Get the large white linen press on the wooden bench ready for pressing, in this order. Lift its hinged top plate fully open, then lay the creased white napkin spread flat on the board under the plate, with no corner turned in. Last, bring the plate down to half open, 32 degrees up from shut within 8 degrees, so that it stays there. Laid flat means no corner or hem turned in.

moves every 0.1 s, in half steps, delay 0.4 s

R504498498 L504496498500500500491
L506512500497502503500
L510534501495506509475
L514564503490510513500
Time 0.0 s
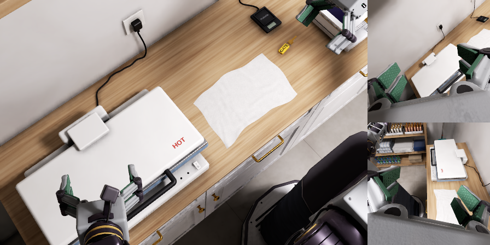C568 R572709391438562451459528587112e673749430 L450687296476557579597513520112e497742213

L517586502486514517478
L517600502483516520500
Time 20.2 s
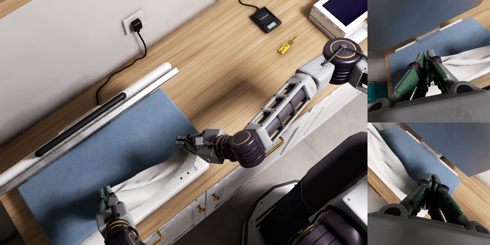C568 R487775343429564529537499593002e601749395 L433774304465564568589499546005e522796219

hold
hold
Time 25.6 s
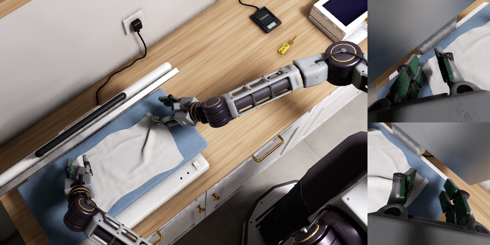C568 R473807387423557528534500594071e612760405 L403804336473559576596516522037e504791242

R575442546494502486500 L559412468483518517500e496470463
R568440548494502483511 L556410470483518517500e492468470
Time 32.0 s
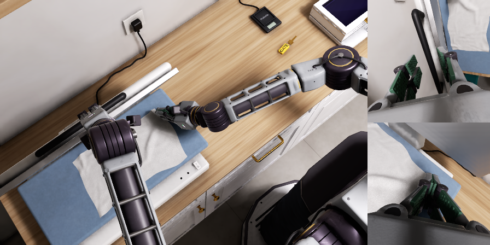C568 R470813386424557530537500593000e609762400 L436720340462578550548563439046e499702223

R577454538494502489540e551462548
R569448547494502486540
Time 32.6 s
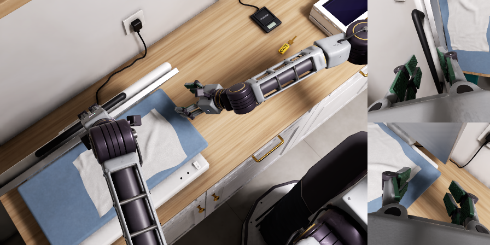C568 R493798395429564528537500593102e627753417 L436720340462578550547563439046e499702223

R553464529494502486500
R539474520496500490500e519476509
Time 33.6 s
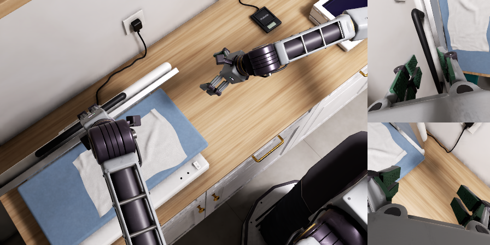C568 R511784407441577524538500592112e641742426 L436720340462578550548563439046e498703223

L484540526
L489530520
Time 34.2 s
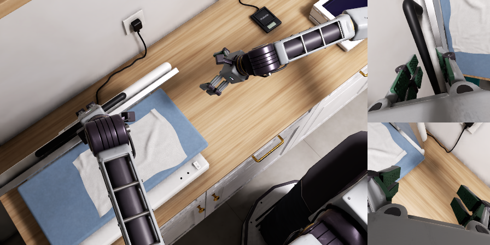C568 R511784407441577524538500592112e641742426 L430732348462578549548562438041e496700229

L504496498
hold
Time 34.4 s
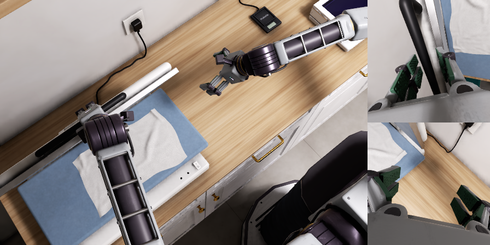C568 R511784407441577524538500592112e641742426 L429732348462578550548563438041e496700229

hold
hold
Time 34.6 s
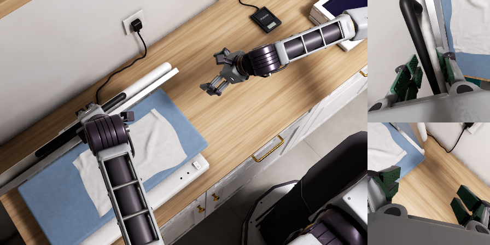C568 R511784407441577524538500592112e641742426 L430732348462578550547563439041e496700229

hold
L506498497
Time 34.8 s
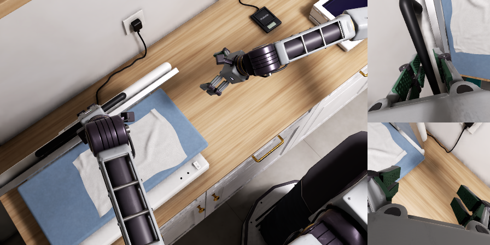C568 R511784407441577524538500592112e641742426 L430732348461577550547563439017e496700229

L515506484
L525518471
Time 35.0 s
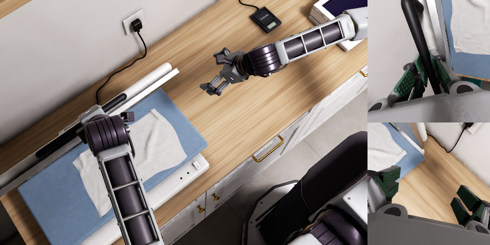C568 R511784407441577524538500592112e641742426 L430732348461577550547563439017e496700229

L532526461
L534532455
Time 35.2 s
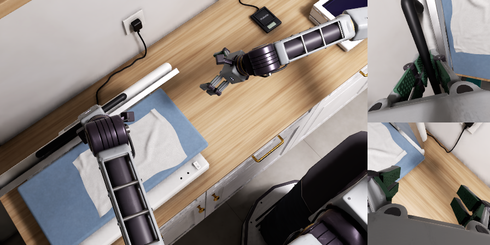C568 R511784407441577524538500592112e641742426 L430732348461577550547563439017e496700229

L533532457
L528528465
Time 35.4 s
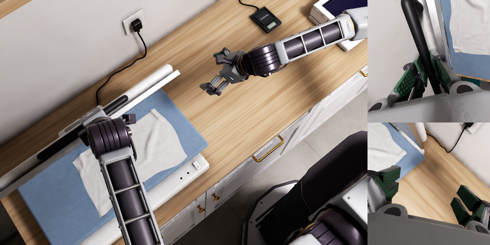C568 R511784407441577524538500592112e641742426 L432734345461577550547564439017e496704225

L523524473
L522524477500502500500e489602503
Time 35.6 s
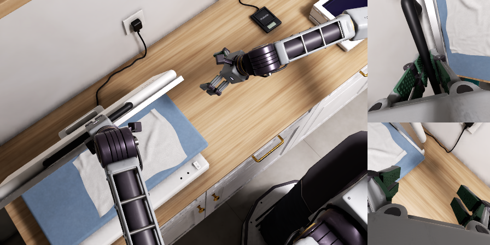C568 R511784407441577524538500592112e641742426 L435738341461577551547564439017e496713220

L522524477e496600507
L523526475e506578500
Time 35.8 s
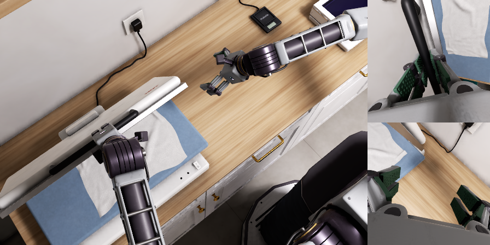C568 R511784407441577524538500592112e641742426 L438742337461577551547564439017e496723217

L523528473e511562497
L530544465e521580492
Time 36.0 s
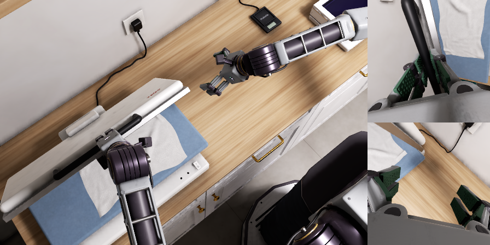C568 R511784407440577524538500592112e641742426 L440744335461576551547565440017e494737217

L533550462499500501500
L532556461
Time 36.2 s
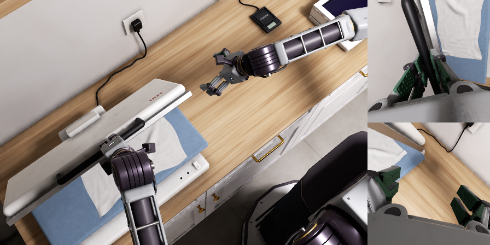C568 R511783407440576524538500592112e641741426 L442747333461576552547565440017e495747218

L532562461
L529560464
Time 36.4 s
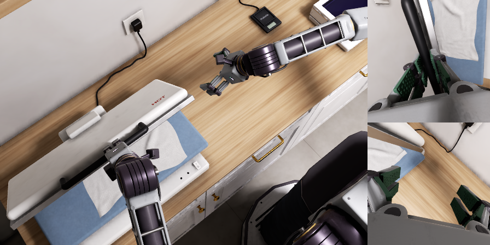C568 R511784407441577524538500592112e641742426 L444751329461576552547565440017e497757217

L522548474
L515528484
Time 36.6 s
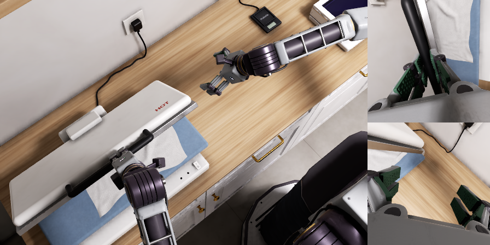C568 R511784407441577524538500592112e641742426 L448758325460576552547565440017e502768216

L508510491
hold
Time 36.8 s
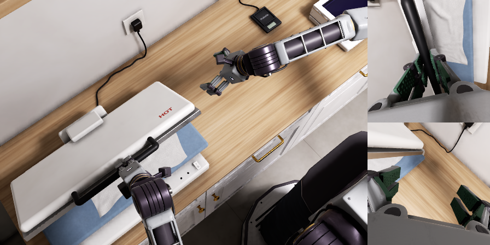C568 R511784407441577524538500592112e641742426 L451765321460576552546565440017e508777215

hold
hold
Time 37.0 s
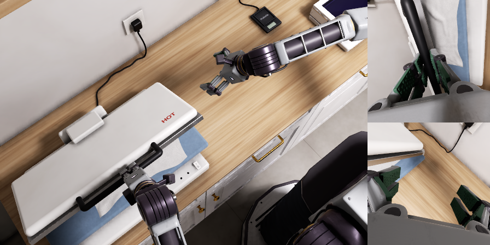C568 R511784407441577524538500592112e641742426 L452769319460576552547565440017e512780214

hold
L503496500499500501528
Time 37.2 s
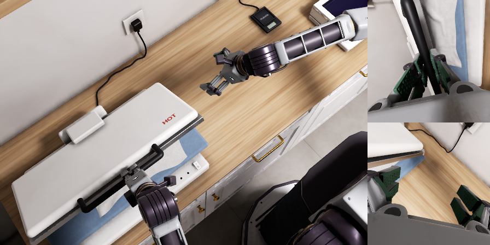C568 R511784407441577524538500592112e641742426 L452769319461576552547565440017e512781214

hold
hold
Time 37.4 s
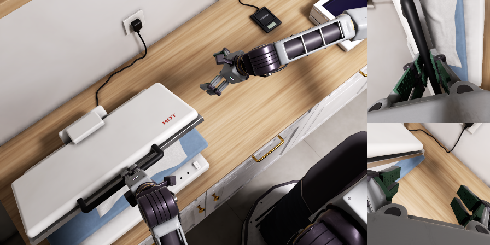C568 R511784407441577524538500592112e641742426 L452769319461576552547565440017e512780214

hold
L504496498
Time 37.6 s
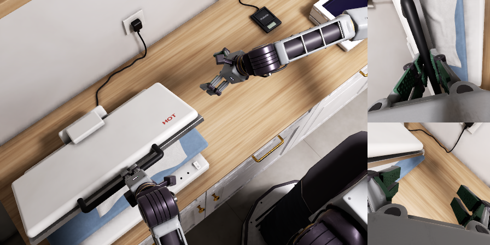C568 R511784407441577524538500592112e641742426 L452769319461576551547565440017e512780214

L504496498
L507490496501500501506
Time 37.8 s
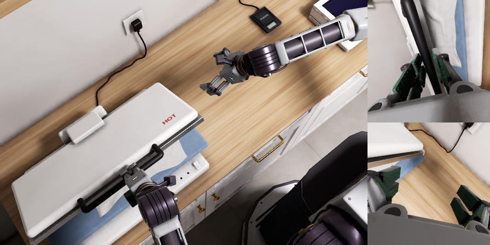C568 R511784407441577524538500592112e641742426 L452769319460576551547565440043e512780214

L512478487
L521464475500500500519
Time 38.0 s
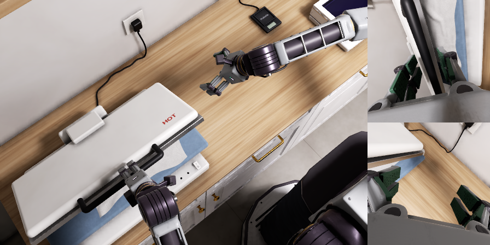C568 R511784407441577524538500592112e641742426 L452769319460576551547565440045e512780214

L528448468
L530438465500500500539
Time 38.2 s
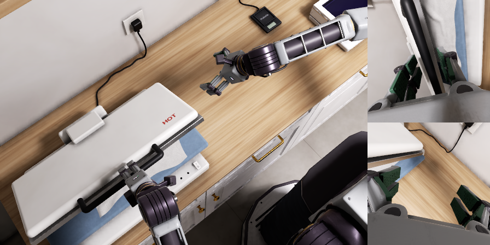C568 R511784407441577524538500592112e641742426 L452768319460576551546565440051e512780214

L529436467
L525444471500500500533
